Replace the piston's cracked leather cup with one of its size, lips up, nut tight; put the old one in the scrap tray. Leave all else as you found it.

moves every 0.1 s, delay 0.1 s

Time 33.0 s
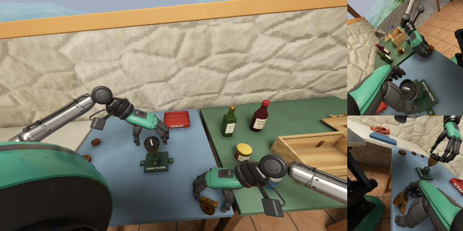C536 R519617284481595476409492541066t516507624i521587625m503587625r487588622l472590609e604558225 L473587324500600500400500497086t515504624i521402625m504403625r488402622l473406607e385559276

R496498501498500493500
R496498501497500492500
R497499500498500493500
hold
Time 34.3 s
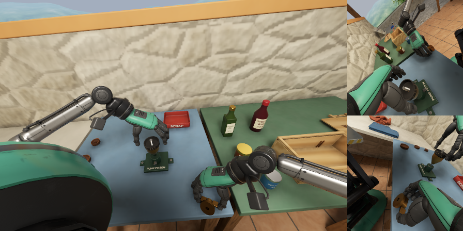C536 R518617284493596473409504541050t515513624i521578626m504579625r488577622l472579609e602553231 L473587324500600500400500497086t515504624i521402625m504403625r488402622l473406607e385559276

Rt502519497i500492499m501496499
Rt501516497m500495499
Rt500518497i499490499m501488498r500495500l500496500
Rm501487498l500495500
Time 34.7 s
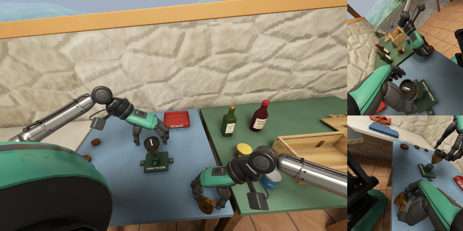C536 R518617284493596473409504541045t516519624i521576625m504582625r487577622l472579609e602553231 L473587324500600500400500497086t515504624i521402625m504403625r488402622l473406607e385559276

hold
Rt500518496i500495499m501487498
hold
R500499500
R500495501
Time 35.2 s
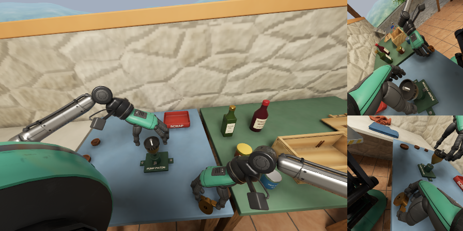C536 R518617284493596473409504541043t516519624i521573625m504581625r487572622l472574609e602553231 L473587324500600500400500497086t515504624i521402625m504403625r488402622l473406607e385559276

R499493506
R499493512
R499493518
R499493522
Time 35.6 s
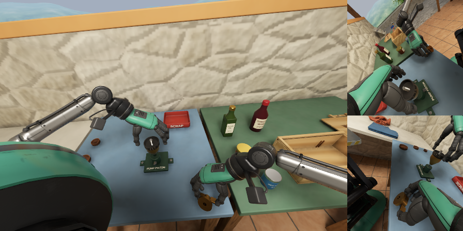C536 R517615287493596473409505541043t516519624i521573625m504582626r487572622l472574609e601552232 L473587324500600500400500497086t515504624i521402625m504403625r488402622l473406607e385559276

R499495523
R499496521e489497513
R499496515
R500497507
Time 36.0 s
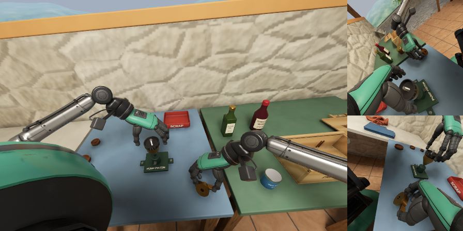C536 R517613296493596473409505541043t516519624i521573625m504582626r487572622l472574609e597552238 L473588324500600500400500497086t515504624i521402625m504403625r488402622l473406607e385559276

hold
hold
hold
R499499500505498498500
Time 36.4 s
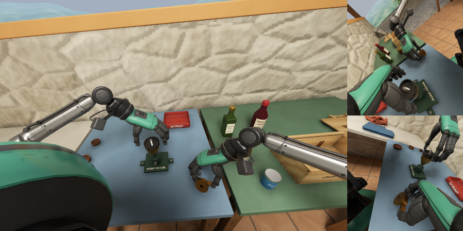C536 R517613298493596473409505541043t516519624i521573625m504582626r487572622l472574609e596552239 L473588324500600500400500497086t515504624i521402625m504403625r488402622l473406607e385559276

R498497500510496495500
R497495501517494493500
R496495501522492491500t499517496
R495495500524491490500
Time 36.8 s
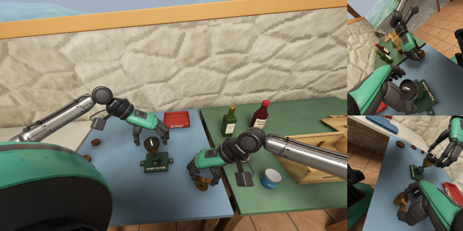C536 R517612299502600491407505535043t516519624i521573625m504582626r487572622l472574609e597549238 L473588324500600500400500497086t515504624i521402625m504403625r488402622l473406607e385559276

R495495500525491489500e504482498
R495495500525491489500e504484498
R496496500525491490500e503491497
R496498500525491490500
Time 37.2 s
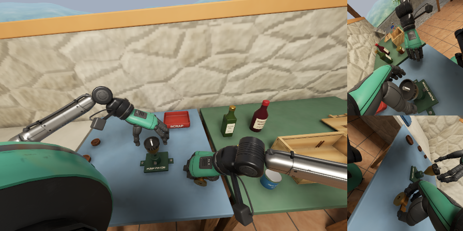C536 R515610301517594529404509525043t515519624i521573625m504582626r487572622l472574609e599542237 L473588324500600500400500497086t515504624i521402625m504403625r488402622l473406607e385559276

R496498501525490489500
R496500501525490489500
R496501502526491490500
R496503503526491490500
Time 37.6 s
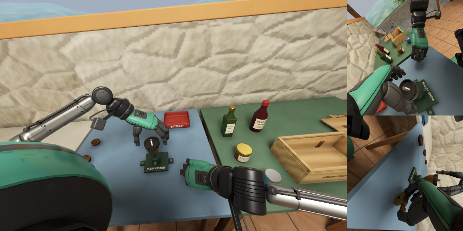C536 R514609303523574563403517517043t515519624i521573625m504582626r487572622l472574609e600545236 L473588324500600500400500497086t515504624i521402625m504403625r488402622l473406607e385559276

R496505503526491489500
R497506504526491489500
R497506503525491489500
R498505503521492491500e499521491
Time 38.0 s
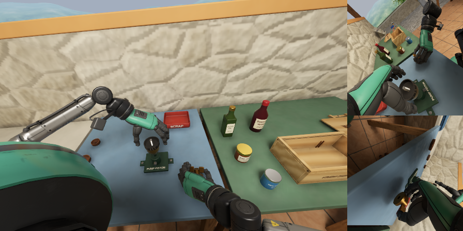C536 R512610305523541588404526512043t515520624i522573625m504582626r487572622l472574609e600557232 L473588324500600500400500497086t515504624i521402625m504403625r488402622l473406607e385559276

R498505503516494493500e498515493
R499506502509496496500e498511495
R499506501504498498500e499507497
R500506500e499505499
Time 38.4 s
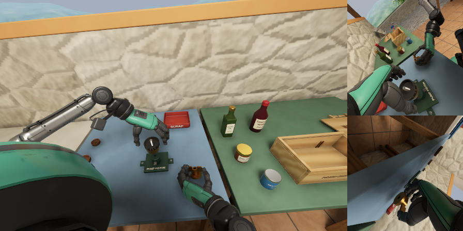C536 R511612306518522596406532511043t515520624i522573625m504582626r487572622l472574609e599565229 L473588324500600500400500497086t515504624i521402625m504403625r488402622l473406607e385559276

R500504500e499503499
R500503500e499502499
R500502500e499502500
Re500501500
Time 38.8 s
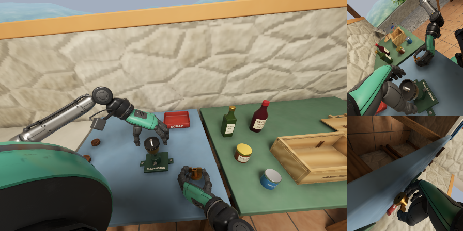C536 R511614307518521596406532511043t515520624i522573625m504582626r487572622l472574609e599567228 L473588324500600500400500497086t515504624i521402625m504403625r488402622l473406607e385559276

hold
hold
Rt501517497m500486497
Rt501513498i499497500m500489498
R500501500t500504500i500499500m500496500
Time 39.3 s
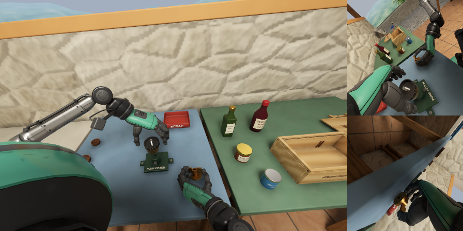C536 R511614307518521596406532511043t515520624i521573625m504581626r487572622l472574609e599567228 L473588324500600500400500497086t515504624i521402625m504403625r488402622l473406607e385559276

R500502500t499500500i500501500m501501500r500501500l500501500
Rt499499500i500502500m501502500r500502500l500502500
Rt500499500i500503500m500503500r500503500l500503500
Rt501498500i500504500m500503500r500503500l500503500
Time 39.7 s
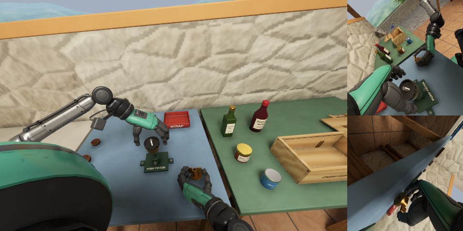C536 R511614307518521596406532511046t514517624i521573625m504583626r487574622l472575609e599567228 L473588324500600500400500497086t515504624i521402625m504403625r488402622l473406607e385559276

Rt501493500i501509500m500505500r500507500l500507500
Rt500488500i500516500m500510500r500514500l500513499
Rt500486500i500521500m500511500r500516500l500515498
Ri500522499m500507500
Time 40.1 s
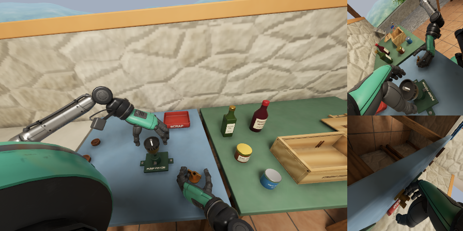C536 R511614307518521596406532511062t515509624i521581625m504591626r487584622l472586609e599567228 L473588324500600500400500497086t515504624i521402625m504403625r488402622l473406607e385559276

Ri501519498m500501499
Ri502515498m500497500r500502500
Ri503514498m500496500l500501500
R499501499i502506499m500496500
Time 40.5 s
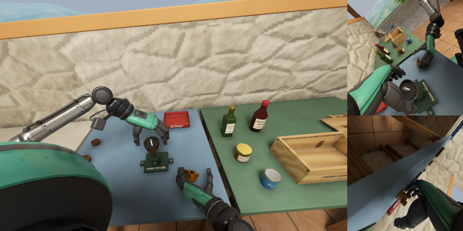C536 R511614307518521596406532511081t515501624i521600624m504595625r487593622l472594608e599567228 L473588324500600500400500497086t515504624i521402625m504403625r488402622l473406607e385559276

R499500499i501497500m500497500
R497500498i501495500
R495500496i501494501
R493499495i501495501m501500500
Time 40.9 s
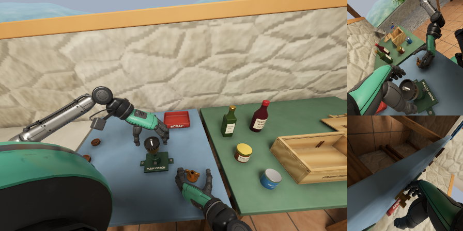C536 R510614306518521596406532511078t515501624i521597624m504592625r487593622l472594608e598567228 L473588324500600500400500497086t515504624i521402625m504403625r488402622l473406607e385559276

R492498495i500496501m500501500
R493498496
hold
hold
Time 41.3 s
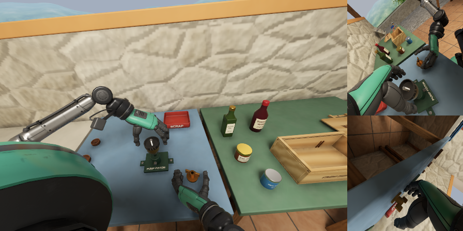C536 R507614304518521596406532511076t515501624i521593625m504592625r487593622l472594608e597569229 L473588324500600500400500497086t515504624i521402625m504403625r488402622l473406607e385559276

hold
R500492500500502502500t500506500i500495500m500495500r500495500l500495502
R499484500499505505500
R498480501497511509500m500495500l500495501e496501504
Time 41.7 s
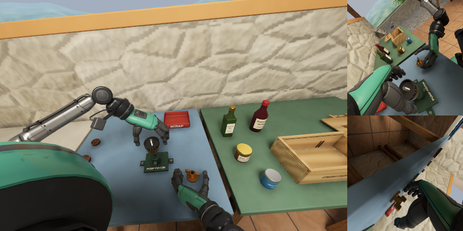C536 R507612304520522596406530513071t515504624i521590626m504590625r487590622l472591609e597569229 L473588324500600500400500497086t515504624i521402625m504403625r488402622l473406607e385559276

R498480502495516514500i500499500m500499500r500497500
R497483502494521518500t500508500i499496500m500498500
R496488503493524521500t500502500i500499500m500499500r500498500
R497491503492526522500t501508500i500495500m500497500
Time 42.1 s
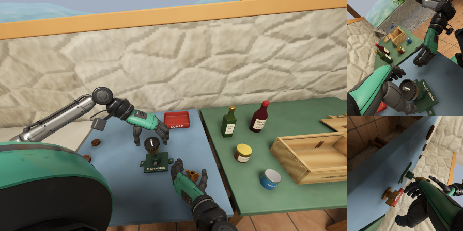C536 R507605305534533588406514531064t515508624i521587625m504587625r487587622l472587609e593573231 L473588324500600500400500497086t515504624i521402625m504403625r488402622l473406607e385559276

R498491504493526522500t500497500i500499500m500499500e474525505
R498491504493525522500i499500500
R498491504493525522500t500496500i500502500
R499493504493526522500i500501500
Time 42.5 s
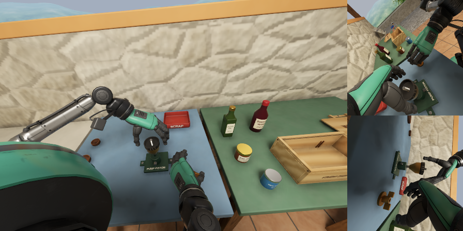C536 R507602306550559563427489568061t515509624i521585626m504585626r487586622l472588609e583584232 L473588324500600500400500497086t515504624i521402625m504403625r488402622l473406607e385559276

R500495504493526522500
R500498504493526522500
R501500504493525522500e472513501
R501502504492525522500e473511500
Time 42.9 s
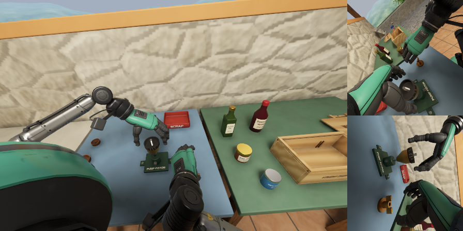C536 R507602306546581536464479591062t515509624i521585626m504585626r487586622l472588609e569592233 L473588324500600500400500497086t515504624i521402625m504403625r488402622l473406607e385559276

R502503504492525522500e478506503
R502503504493526522500e488497509
R503503504493526522500e497491513
R503502504493524521500e502488513
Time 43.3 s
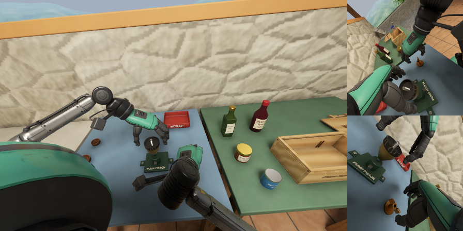C536 R507604307525596513507485599062t515509624i521585626m504585626r487586622l472588609e560594234 L473588324500600500400500497086t515504624i521402625m504403625r488402622l473406607e385559276

R502503503494521519500e505488511
R502502502496516514500e506490508
R502501501497510509500e506493506
R501500500498505504500
